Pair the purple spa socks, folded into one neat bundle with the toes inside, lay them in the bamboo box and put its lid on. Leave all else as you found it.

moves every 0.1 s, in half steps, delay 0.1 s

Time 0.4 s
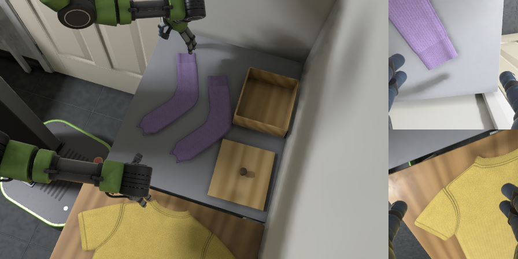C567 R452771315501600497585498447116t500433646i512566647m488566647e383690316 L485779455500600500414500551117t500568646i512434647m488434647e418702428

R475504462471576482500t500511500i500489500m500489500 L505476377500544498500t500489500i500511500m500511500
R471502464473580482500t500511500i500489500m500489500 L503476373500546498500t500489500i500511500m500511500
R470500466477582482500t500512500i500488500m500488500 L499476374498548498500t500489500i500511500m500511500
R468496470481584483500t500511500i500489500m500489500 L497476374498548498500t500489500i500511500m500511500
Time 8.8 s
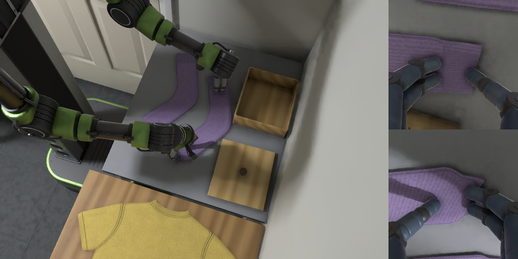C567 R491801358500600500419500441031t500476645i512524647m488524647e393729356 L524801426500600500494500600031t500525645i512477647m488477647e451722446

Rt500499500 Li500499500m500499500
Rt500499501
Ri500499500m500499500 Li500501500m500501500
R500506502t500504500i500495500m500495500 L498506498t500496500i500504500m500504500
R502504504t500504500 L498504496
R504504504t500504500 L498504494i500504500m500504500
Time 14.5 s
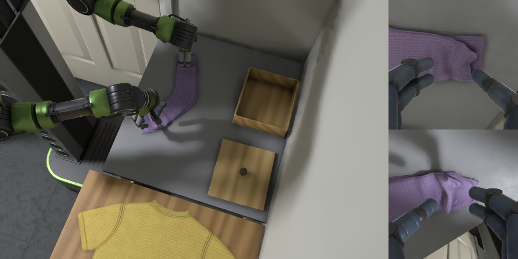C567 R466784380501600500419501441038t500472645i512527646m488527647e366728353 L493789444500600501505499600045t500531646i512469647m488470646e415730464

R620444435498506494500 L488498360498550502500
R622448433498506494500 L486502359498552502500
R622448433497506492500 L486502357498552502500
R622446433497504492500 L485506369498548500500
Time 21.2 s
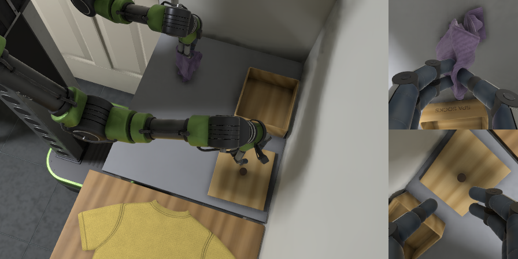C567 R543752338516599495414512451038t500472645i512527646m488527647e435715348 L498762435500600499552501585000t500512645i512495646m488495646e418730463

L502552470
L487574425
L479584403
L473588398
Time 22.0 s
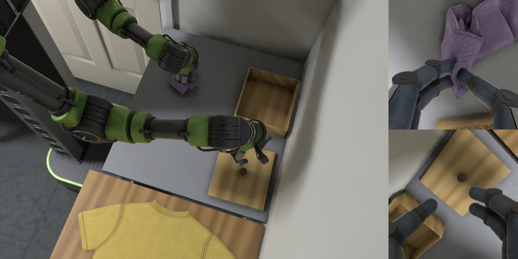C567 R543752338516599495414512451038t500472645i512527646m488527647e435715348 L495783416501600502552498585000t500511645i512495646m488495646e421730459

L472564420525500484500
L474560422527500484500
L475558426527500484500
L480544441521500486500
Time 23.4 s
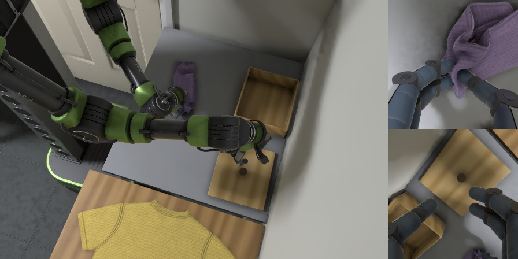C567 R543752338516599495414512451038t500472645i512527646m488527647e435715348 L489798397514597522550474582000t500511645i512495646m488496646e430727442

L497498492t500521501i500475501m500476501
L497498492t500525502i500472501m500476501
L497498492t500519501i500480500m500479500
L497496492t500508500i500491500m500489500
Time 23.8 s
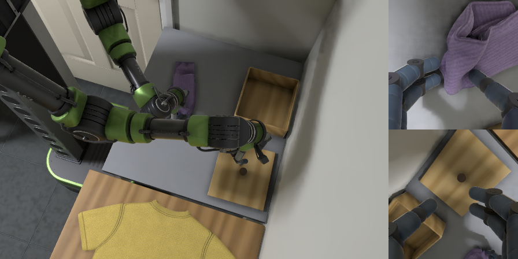C567 R543752338516599495414512451038t500472645i512527646m488527647e435715348 L489798396514597522550474582034t500527645i512476647m488477647e430727442

L497496490t500501500m500495500
L497490492m500499500
L498468494
L498444502498498500500
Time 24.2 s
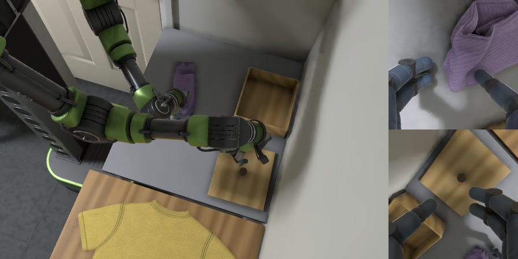C567 R543752338516599495414512451038t500472645i512527646m488527647e435715348 L489798395514597522550474582051t500535646i512467647m488467647e431726440

L499434520492492501500
L499438540486484499500
L498454562478476500500
L497464574472472498500
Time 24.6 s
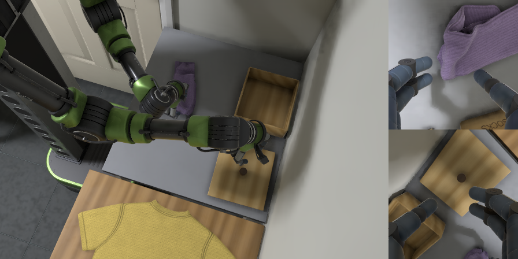C567 R543752338516599495414512451038t500472645i512527646m488527647e435715348 L489788397513597518547478586050t500534646i512467647m488467647e429727444

L498472582470468498500
L498476584470464498500
L498476584470462498500
L496478581472462498500
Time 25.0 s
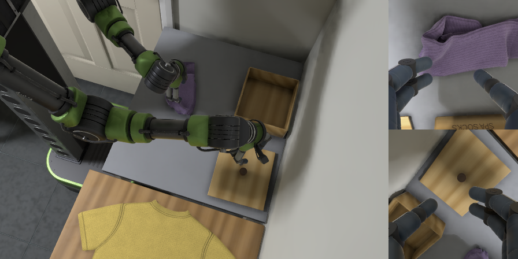C567 R543752338516599495414512451038t500472645i512527646m488527647e435715348 L489784408511599506533491594050t500534646i512467647m488467647e423729456

L495480575476464498500
L497482564480468499500
L497488542
L498492524
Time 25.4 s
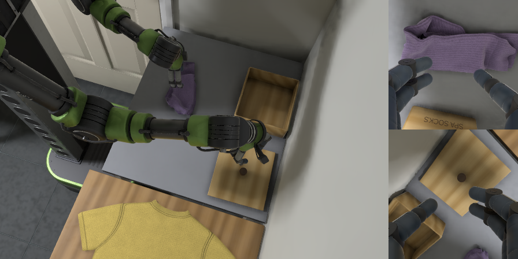C567 R543752338516599495414512451038t500472645i512527646m488527647e435715348 L489781419512599494514504599050t500534646i512467647m488467647e416730464

L499496508498496498500
hold
hold
L498500500500500500500
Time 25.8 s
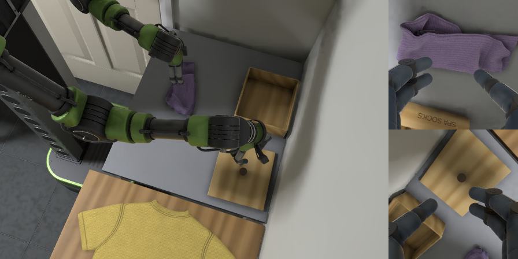C567 R543752338516599495414512451038t500472645i512527646m488527647e435715348 L489780422513599491509507599050t500534646i512467647m488467647e414730466

L498506500500500502500
L504530498505496508500
L510554495509494513500
L516570495511492519500
L516574495513492519500
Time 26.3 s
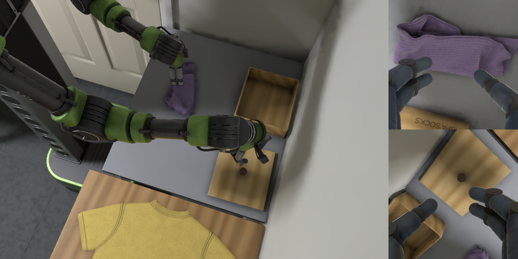C567 R542752338516599495414512451038t500472645i512527646m488527647e435715348 L489784422510599493507506600050t500534646i512467647m488467647e416730464

L512568497509492515500
L504558498507494510500
L500550500
L498544500
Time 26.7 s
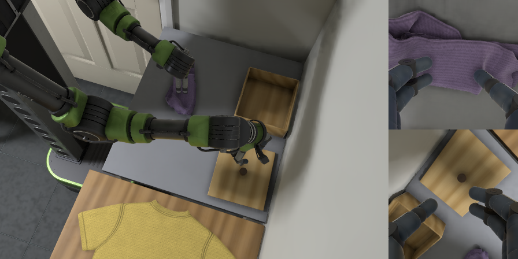C567 R543752338516599495414512451038t500472645i512527646m488527647e435715348 L491795421501600499503501600050t500534646i512467647m488467647e423729458

L498530500
L498516500
hold
hold
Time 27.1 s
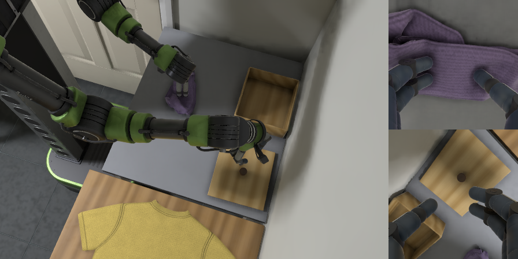C567 R542752338516599495414512451038t500472645i512527646m488527647e435715348 L491800421500600500502500600050t500534646i512467646m488468646e425729457

Lt500499499i500501500m500500501
Lt500495500i500505500m500504500
hold
Lm500505500
Lt500495500i500504500
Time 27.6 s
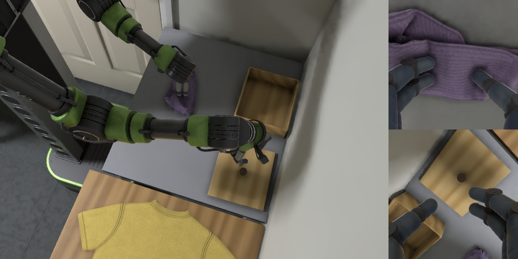C567 R542752338516599495414512451038t500472645i512527646m488527647e435715348 L491800421500600500502500600045t500531645i512469646m488470646e424729457

Lt500495500i500504500m500504500
Lt500495500i500504500m500504500
Lt500495500i500504500m500504500
Lt500495500i500504500m500504500
Lt500495500i500504500m500504500
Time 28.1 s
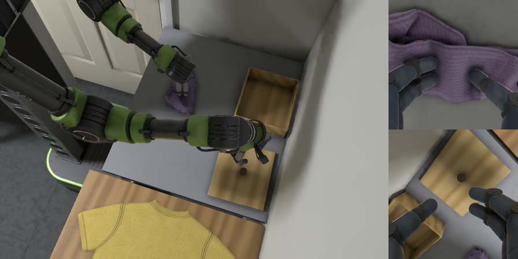C567 R542752338516599495414512451038t500472645i512527646m488527647e435715348 L491800421500600500502500600037t500527646i512472646m488473646e425729457

Lt500495500i500500501
Lt500495500m500504501
Lt500495500m500499501
Lt500495500i500499500m500499500
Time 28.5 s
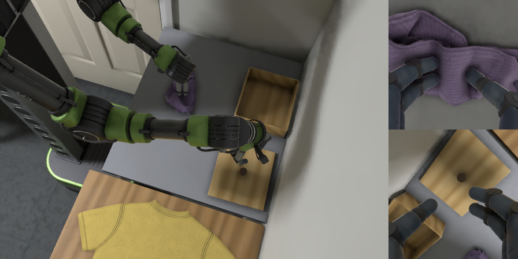C567 R542752338516599495414512451038t500472645i512527646m488527647e435715348 L491800421500600500502500600031t500523646i512473646m488475646e425729457

Lt500494500
Lt500494500
Lt500494499
Lt500494499m500499500
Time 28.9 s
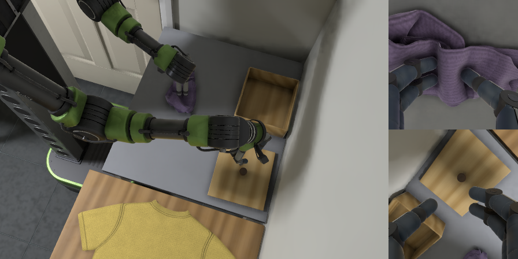C567 R542752338516599495414512451038t500472645i512527646m488527647e435715348 L491800421500600500502500600027t500517646i512473646m488474646e424729457

Lt500494500
hold
Lt500495500
Lt500495500
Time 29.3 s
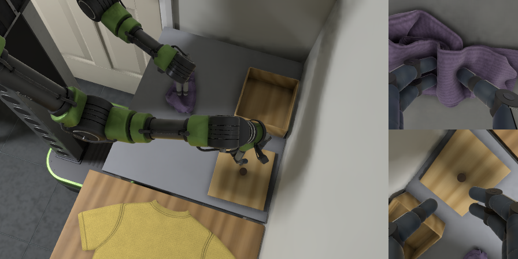C567 R542752338516599495414512451038t500472645i512527646m488527647e435715348 L491800421500600500502500600022t500512646i512472646m488473646e424729457

Lt500494497i500504499m500504499
Lt500485492i500513497m500512497
Lt500477486i500520494m500520494
L498492502i500520494m500519494
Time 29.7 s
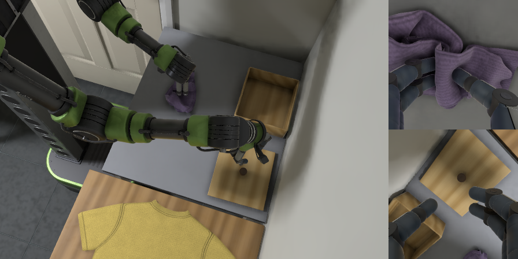C567 R543752338516599495414512451038t500472645i512527646m488527647e435715348 L491800421500600500502500600011t500504642i512476645m488476645e424729457

L498470502m500517495
L498444504498504496500
L496420502495508490500
L496400502491514483500
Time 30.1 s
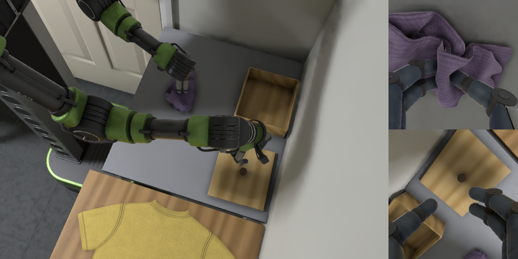C567 R543752338516599495414512451038t500472645i512527646m488527647e435715348 L491795421501600499503501600006t500502641i512479645m488480644e424729458

L494386502488518479500t500483490
L506378498488520475500
L524376492492522474500
L551384482496520476500
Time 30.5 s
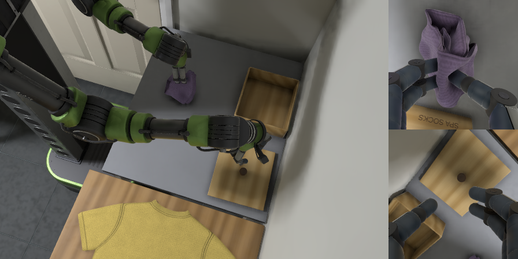C567 R542752338516599495414512451038t500472645i512527646m488527647e435715348 L492778421512599493513506599006t500502641i512479645m488480645e418730463

L574394475501516480500i500516495
L594404467501512484500
L606412464503508488500
L614424464500506496500
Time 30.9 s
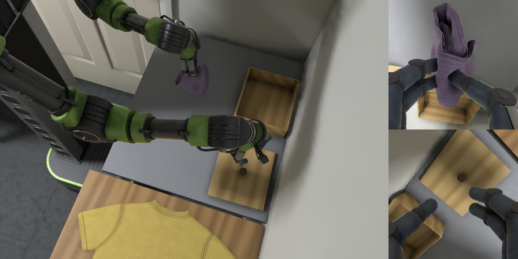C567 R543752338516599495414512451038t500472645i512527646m488527647e435715348 L503762417521597490522505597006t500502641i512479645m488479645e422730459

L622436461492504505500m500516495
L628450461485504513500
L632458461481504519500
L636464460480502524500
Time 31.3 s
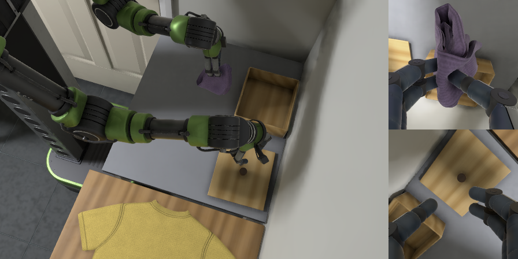C567 R543752338516599495414512451038t500472645i512527646m488527647e435715348 L522752411518597486524509597006t500502641i512479645m488480645e438726448

L636466460478502528500
L636466460478506524500i500517495
L634466460475512514500
L626466463472518504500
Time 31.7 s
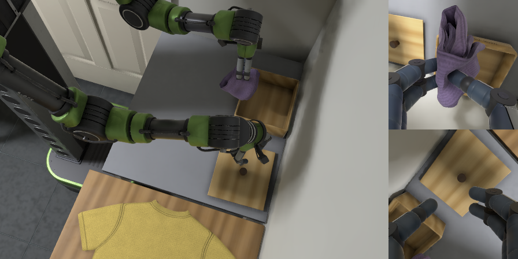C567 R543752338516599495414512451038t500472645i512527646m488527647e435715348 L541748404505597477523522595005t500502641i512478645m488480645e461716440

L616470466472520496500
L586476474477516494500
L553484484
L522492492
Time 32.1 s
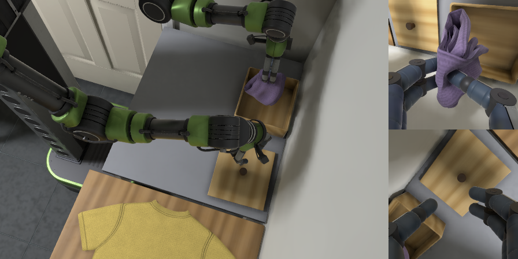C567 R543752338516599495414512451038t500472645i512527646m488527647e434715348 L561743398500593462532536588005t500501641i512479646m488480645e476705437

hold
hold
hold
hold
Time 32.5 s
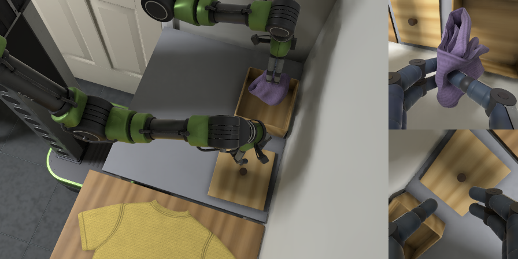C567 R543752338516599495414512451038t500472645i512527646m488527647e434715348 L563743397501592461534537587005t500501641i512479646m488479645e478703437

hold
hold
hold
hold
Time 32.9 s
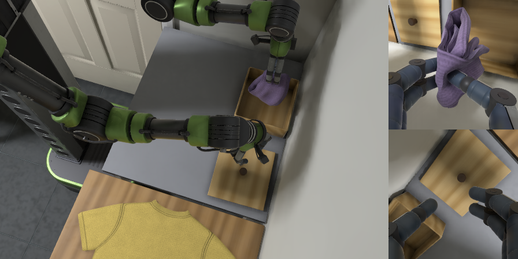C567 R543752338516599495414512451038t500472645i512527646m488527647e434715348 L563743397501592461534537587005t500501641i512479646m488479645e478704437

hold
hold
hold
hold
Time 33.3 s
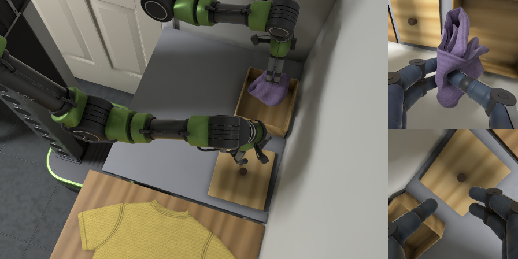C567 R543752338516599495414512451038t500472645i512527646m488527647e434715348 L563743397501592461534537587005t500501641i512479646m488479645e478704437

hold
hold
hold
hold
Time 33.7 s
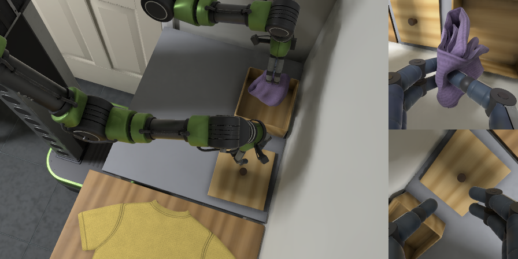C567 R543752338516599495414512451038t500472645i512527646m488527647e434715348 L563743397501592461534537587005t500501641i512479646m488479645e478704437

hold
hold
hold
hold
hold
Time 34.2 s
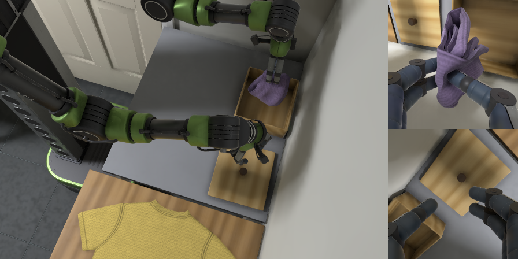C567 R543752338516599495414512451038t500472645i512527646m488527647e434715348 L563743397501592461534537587005t500501641i512479646m488479645e478704437

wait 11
R498502500 L498502500
R498514500e504514500 L498514500e506510500
R498528500e504530500 L498528502e506526500
R498546500e502546500 L498546502e504544500
R498560500e502554500 L498560502e504552500
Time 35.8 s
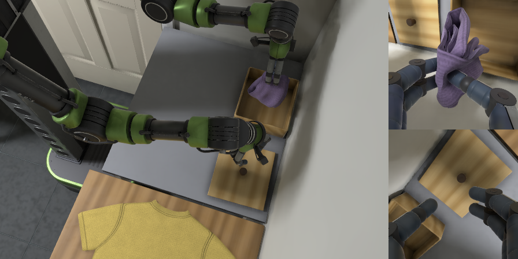C567 R543754338516599495414512451038t500472645i512527646m488527647e434717348 L563745397501592461534537587005t500501641i512479646m488479645e478705437

R498568500e502556500 L498568500e502556500
R498566502e502558500 L496566500e502556500
R498560502e502556500 L496560500e504556500
R498556502e502556500 L496556500e504554500
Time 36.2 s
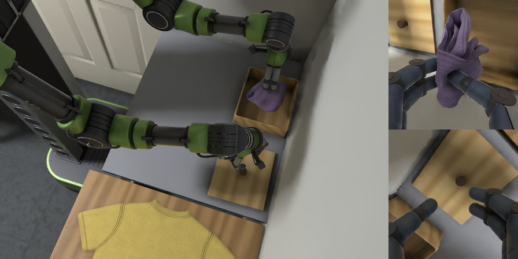C567 R543765338516599495414512451038t500472645i512527646m488527647e434726348 L563756397501592461533537587005t500501641i512479646m488479645e478714437

R498554500e504556500 L498554500e504552500
R498554500e504556500 L498554500e506552498
R498556500e504556500 L498554500e506554500
R498556500e504556500 L498554500e504554500
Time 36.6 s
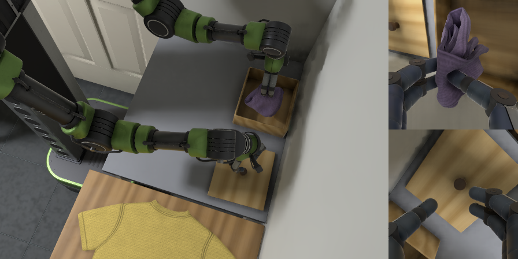C567 R543774338516599495414512451038t500472645i512527646m488527647e434735348 L563765397501592461534537587005t500501641i512479646m488479645e478723437

R498554500e502556500 L498554500e504554500
R498554500e504556500 L498554500e504554500
R498548500e504556500 L498550500e506554500
R498538500e506550500 L498538502e506546498
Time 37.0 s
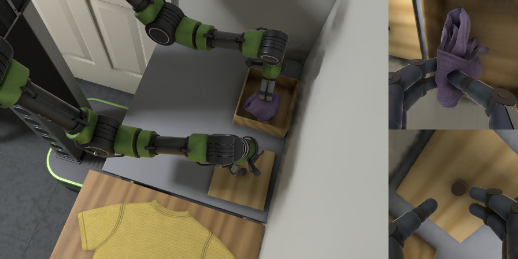C567 R543783338516599495414512451038t500472645i512527646m488527647e434744348 L563774397501592461534537587005t500501641i512479646m488479645e478732437

R498522500 L498522502
hold
hold
L496500500
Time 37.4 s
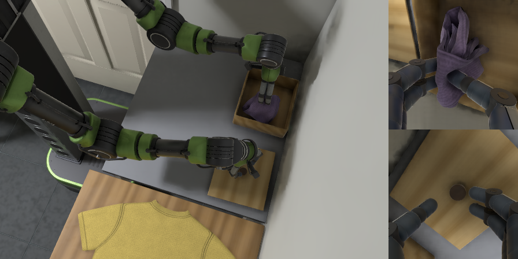C567 R543786338516599495414512451038t500472645i512527646m488527647e435750348 L563778397501592461534537587005t500501641i512479646m488479645e478738437

hold
hold
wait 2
L503514514
L508528528
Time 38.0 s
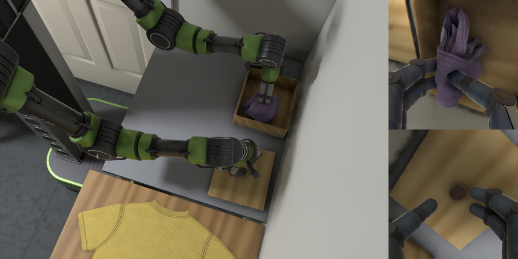C567 R543787338516599495414512451038t500472645i512527646m488527647e435750348 L563778397501592461534537587005t500501641i512479646m488479645e478738437

L511540541504500500500
L513542545510500497500
L513542547518500495500
L513540545526498492500
